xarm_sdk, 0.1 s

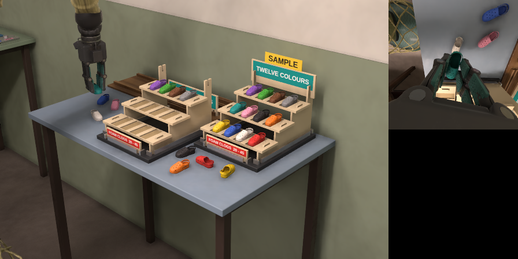R 591 -60 134, 0 0 -100, 99 -16 0, 26. Base. Camera -283 -1617 793, 58 69 -43, 76 -65 -2
arm.set_servo_cartesian([590.6, -59.5, 134.4, -179.9, 0.0, 81.0])
arm.set_gripper_position(196)
base.move(0.0, 0.0, 0.0)

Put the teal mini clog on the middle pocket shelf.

arm.set_servo_cartesian([597.9, -76.7, 138.2, -180.4, 0.1, 71.5])
arm.set_gripper_position(175)
base.move(-0.1, 0.0, 0.0)
